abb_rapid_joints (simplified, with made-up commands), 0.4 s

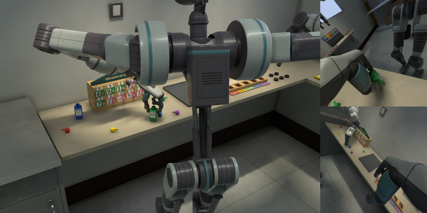R joints 87 116 -72 125 123 -56 -47, 386 -512 325, -1 0 -100, 67 74 0, 44, tips 21 13 153, 21 102 155, 9 54 93. L joints 108 55 -123 127 103 -38 -59, 399 114 68, 0 0 -100, 40 92 0, 19, tips 21 -31 153, 22 -85 154, 9 -54 85. Torso joints 509. Camera -1004 349 897, 85 -16 -49, -18 -98 2
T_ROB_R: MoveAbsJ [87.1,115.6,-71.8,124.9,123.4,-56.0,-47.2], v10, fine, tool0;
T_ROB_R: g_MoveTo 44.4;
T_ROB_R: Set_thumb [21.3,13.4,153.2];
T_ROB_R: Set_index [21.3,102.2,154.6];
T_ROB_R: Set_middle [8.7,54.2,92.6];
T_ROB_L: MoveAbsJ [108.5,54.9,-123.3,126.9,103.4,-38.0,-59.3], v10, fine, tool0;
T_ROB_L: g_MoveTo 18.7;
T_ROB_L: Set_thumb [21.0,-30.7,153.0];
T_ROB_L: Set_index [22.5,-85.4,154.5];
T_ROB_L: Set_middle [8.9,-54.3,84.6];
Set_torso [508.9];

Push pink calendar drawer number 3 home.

T_ROB_R: MoveAbsJ [87.1,115.6,-71.7,125.0,123.3,-56.0,-47.1], v10, fine, tool0;
T_ROB_R: g_MoveTo 44.6;
T_ROB_R: Set_thumb [21.4,12.8,153.2];
T_ROB_R: Set_index [21.3,102.0,154.6];
T_ROB_R: Set_middle [8.7,54.2,92.2];
T_ROB_L: MoveAbsJ [111.6,58.8,-121.9,127.2,108.6,-42.3,-63.4], v100, fine, tool0;
T_ROB_L: g_MoveTo 4.0;
T_ROB_L: Set_thumb [22.4,-47.0,149.2];
T_ROB_L: Set_index [24.5,-69.4,150.5];
T_ROB_L: Set_middle [8.9,-54.3,79.9];
